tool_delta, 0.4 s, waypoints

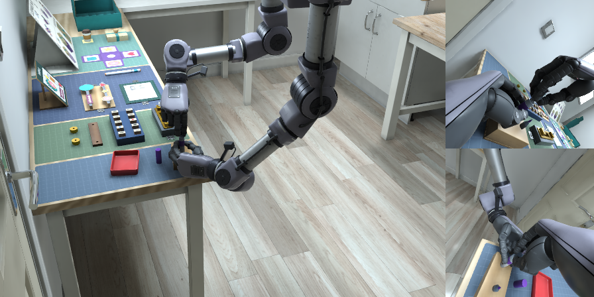R -116 734 1271, -1 100 0, 3 0 -100, 4, tips 15 38 124, 21 58 125, 5 57 125, -11 40 61, -27 37 55. L -116 779 1265, -34 0 94, 94 0 34, 10, tips 15 -34 124, 21 -59 125, 5 -59 125, -12 -43 55, -28 -40 51. Base. Camera 854, 0 53 85, 100 -1 0

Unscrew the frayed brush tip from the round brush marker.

R499498499499501404496t501512496i499493498m500493497r500501497l500500498 L499500499500500500490t503472487i499515494m500511495r500500500l500500500
